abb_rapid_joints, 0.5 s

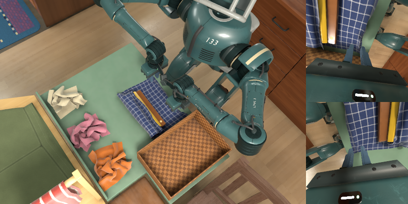R joints 105 26 -103 128 -83 76 11, 296 -53 57, 0 1 -100, 100 0 0, 23. L joints 106 41 -107 134 96 -78 1, 304 125 56, -1 0 -100, -100 0 1, 21. Torso joints 248. Base. Camera 734 437 1212, -28 -31 -91, -79 61 4
T_ROB_R: MoveAbsJ [104.7,25.7,-103.0,128.3,-83.3,76.3,10.5], vmax, fine, tool0;
T_ROB_R: g_MoveTo 22.5;
T_ROB_L: MoveAbsJ [106.5,41.1,-106.6,133.9,95.6,-77.5,0.5], vmax, fine, tool0;
T_ROB_L: g_MoveTo 21.1;
Set_torso [247.9];
Set_base [0.0,0.0,0.0];

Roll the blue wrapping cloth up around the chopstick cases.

T_ROB_R: MoveAbsJ [104.9,26.0,-101.0,116.9,-79.6,79.6,-1.0], vmax, fine, tool0;
T_ROB_R: g_MoveTo 58.9;
T_ROB_L: MoveAbsJ [106.9,40.7,-104.2,123.8,99.5,-80.5,-9.1], vmax, fine, tool0;
T_ROB_L: g_MoveTo 59.5;
